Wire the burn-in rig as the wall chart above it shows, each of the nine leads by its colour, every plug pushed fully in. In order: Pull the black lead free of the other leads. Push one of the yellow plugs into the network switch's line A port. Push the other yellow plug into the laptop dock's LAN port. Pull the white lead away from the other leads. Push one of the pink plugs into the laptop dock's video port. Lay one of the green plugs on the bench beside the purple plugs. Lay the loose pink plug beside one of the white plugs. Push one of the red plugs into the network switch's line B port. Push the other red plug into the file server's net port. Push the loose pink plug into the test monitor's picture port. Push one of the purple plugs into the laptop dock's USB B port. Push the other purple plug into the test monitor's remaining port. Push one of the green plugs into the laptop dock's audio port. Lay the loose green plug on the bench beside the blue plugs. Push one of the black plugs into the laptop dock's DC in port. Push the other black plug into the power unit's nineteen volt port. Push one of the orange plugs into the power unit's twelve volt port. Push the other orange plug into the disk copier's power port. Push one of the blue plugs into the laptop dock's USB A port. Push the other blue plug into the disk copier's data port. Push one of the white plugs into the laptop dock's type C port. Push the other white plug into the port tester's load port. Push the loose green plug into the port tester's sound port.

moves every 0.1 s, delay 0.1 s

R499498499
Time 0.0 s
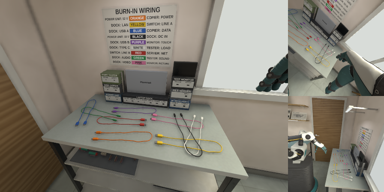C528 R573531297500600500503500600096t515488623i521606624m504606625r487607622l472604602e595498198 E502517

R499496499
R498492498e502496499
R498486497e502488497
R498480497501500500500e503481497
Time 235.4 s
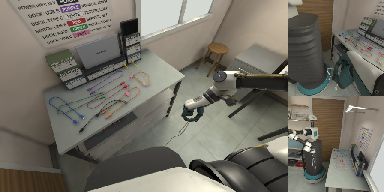C553 R556632306490588453402500520000t517539607i520548607m507544563r490543556l478542551e618539276 E487552

hold
hold
hold
hold
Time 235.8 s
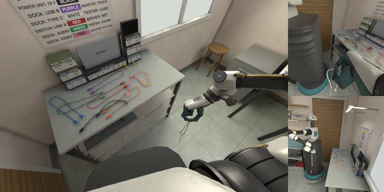C553 R556632306490588453402500520000t517539607i520548607m507544563r490543556l478542551e618539276 E487552

hold
hold
hold
hold
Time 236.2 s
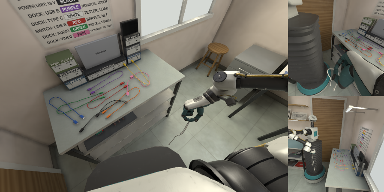C553 R556632306490588453402500520000t517539607i520548607m507544563r490543556l478542551e618539276 E487552

hold
hold
hold
hold
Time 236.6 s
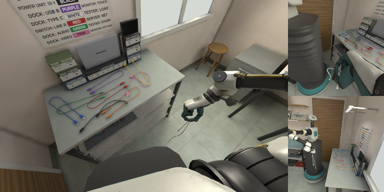C553 R556632306490588453402500520000t517539607i520548607m507544563r490543556l478542551e618539276 E487552

hold
hold
hold
hold
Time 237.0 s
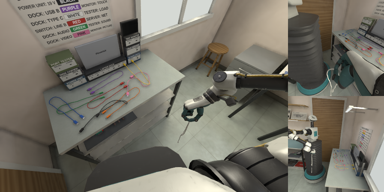C553 R556632306490588453402500520000t517539607i520548607m507544563r490543556l478542551e618539276 E487552

hold
hold
hold
hold
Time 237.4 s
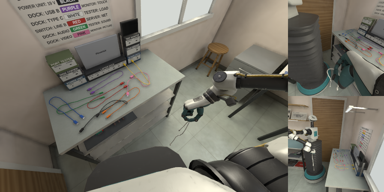C553 R556632306490588453402500520000t517539607i520548607m507544563r490543556l478542551e618539276 E487552

hold
hold
hold
hold
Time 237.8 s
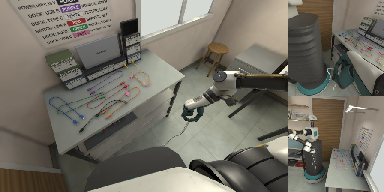C553 R556632306490588453402500520000t517539607i520548607m507544563r490543556l478542551e618539276 E487552

hold
hold
hold
hold
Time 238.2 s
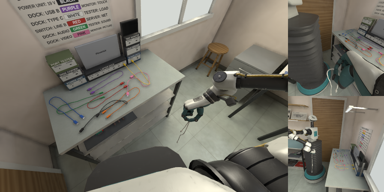C553 R556632306490588453402500520000t517539607i520548607m507544563r490543556l478542551e618539276 E487552

hold
hold
hold
hold
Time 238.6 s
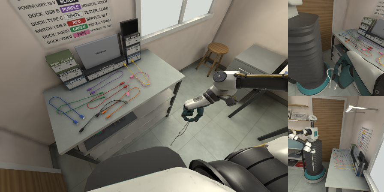C553 R556632306490588453402500520000t517539607i520548607m507544563r490543556l478542551e618539276 E487552

hold
hold
hold
hold
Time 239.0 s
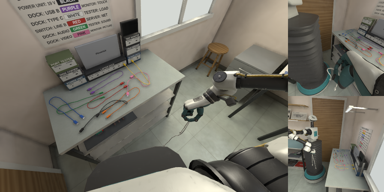C553 R556632306490588453402500520000t517539607i520548607m507544563r490543556l478542551e618539276 E487552

hold
hold
hold
R499493500498500502500e508518488
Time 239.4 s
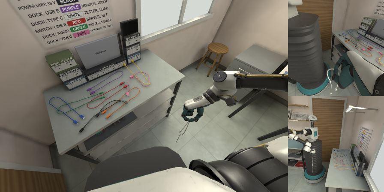C553 R556632306490588453402500520000t517539607i520548607m507544563r490543556l478542551e618539276 E487552

R498487501496499503500e513538477
R496482504494499503500
R495480506492499502500
R493477508492498502500
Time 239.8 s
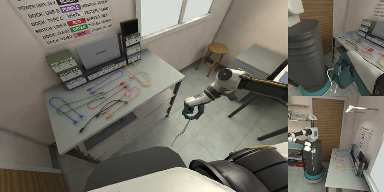C553 R555626307487584447402497519000t517539607i520548607m507544563r490543556l478542551e622553269 E487552

R490470511491499502500
R486462515490501502500
R485459518490502501500
R485458519491504501500
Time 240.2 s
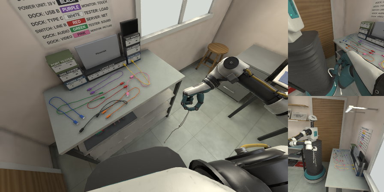C553 R551613312485576437402497520000t517539607i520548607m507544563r490543556l478542551e619577268 E487552

R485458519493505501500
R484458518495506501500
R484459518495507501500
R484459518495508501500
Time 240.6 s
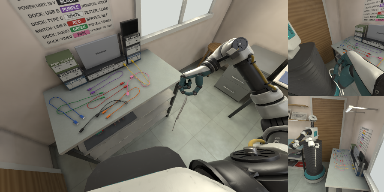C553 R545595320479570432404498528000t517539607i520548607m507544563r490543556l478542551e611587278 E487552

R484458519496509501500
R484458519497509501500
R484459518497509501500
R484459518497509501500
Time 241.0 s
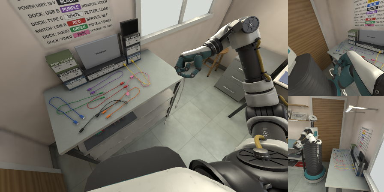C553 R539580327470566431408498538000t517539607i520548607m507544563r490543556l478542551e603588289 E487552

R484458518497509502500
R484458518497509501500
R484459517497509501500
R485461516497509501500
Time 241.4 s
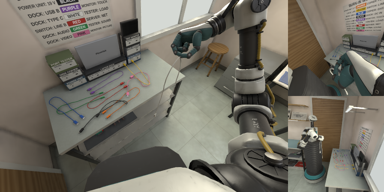C553 R532560337459562433414499551000t517539607i520548607m507544563r490543556l478542551e593586300 E487552

R487466514497508501500
R489472511498506501500
R492479507499505501500
R495486504499503501500
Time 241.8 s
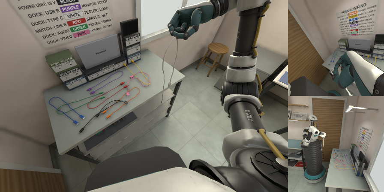C553 R527547343451559435420500560000t517539607i520548607m507544563r490543556l478542551e584581309 E487552

R497493501
R498497499500501500500
hold
hold
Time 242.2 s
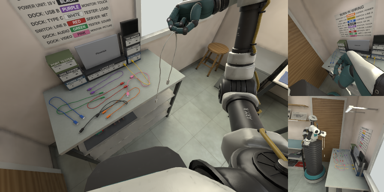C553 R526545344449558436422500562000t517539607i520548607m507544563r490543556l478542551e582580311 E487552

hold
hold
R499498498
hold
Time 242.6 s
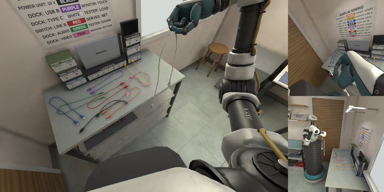C553 R526545344449558436422500562000t517539607i520548607m507544563r490543556l478542551e583580311 E487552

hold
hold
hold
hold
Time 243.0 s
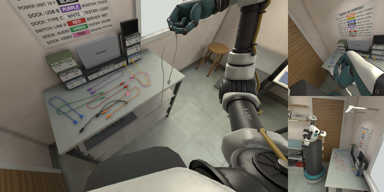C553 R526545344449558436422500562000t517539607i520548607m507544563r490543556l478542551e583580311 E487552

B502496504
B508487515
B515476529
B522466542
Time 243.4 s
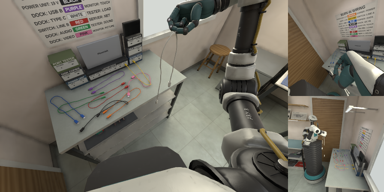C553 R527544344450559437422500562000t517539607i520548607m507544563r490543556l478542551e584580311 E487552

B528457552
B533451560
B535448564
B536448565
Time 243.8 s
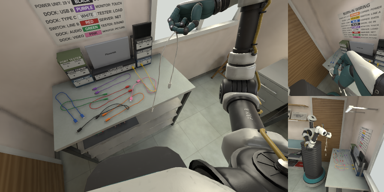C553 R526545344449558436422500562000t517539607i520548607m507544563r490543556l478542551e582580307 E487552

B534450562
B530456556
B525462548
B520470537
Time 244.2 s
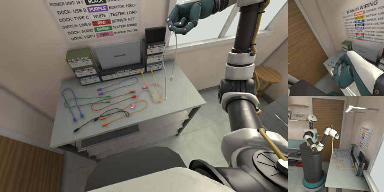C553 R525545343449558436422500562000t517539607i520548607m507544563r490543556l478542551e581580306 E487552

B512482522
hold
hold
hold
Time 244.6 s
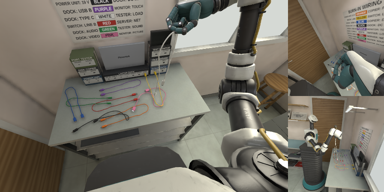C554 R525545342449558436422500562000t517539607i520548607m507544563r490543556l478542551e581580309 E487552

hold
hold
hold
hold
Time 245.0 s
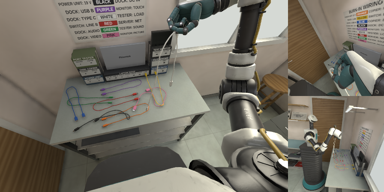C553 R526545344449558436422500562000t517539607i520548607m507544563r490543556l478542551e583580311 E487552

hold
hold
hold
hold
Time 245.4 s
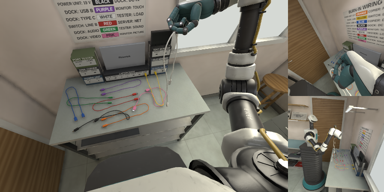C553 R526545344449558436422500562000t517539607i520548607m507544563r490543556l478542551e583580311 E487552

hold
hold
hold
hold
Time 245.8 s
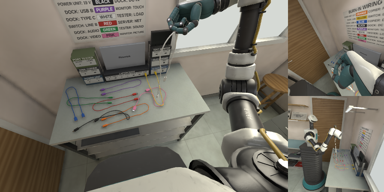C553 R526545344449558436422500562000t517539607i520548607m507544563r490543556l478542551e583580310 E487552

hold
hold
hold
hold
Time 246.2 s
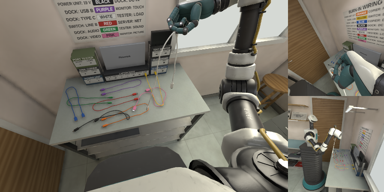C553 R526545344449558436422500562000t517539607i520548607m507544563r490543556l478542551e583580311 E487552

hold
hold
hold
hold
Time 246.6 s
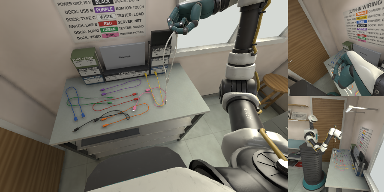C553 R526545344449558436422500562000t517539607i520548607m507544563r490543556l478542551e583580311 E487552

hold
hold
hold
hold
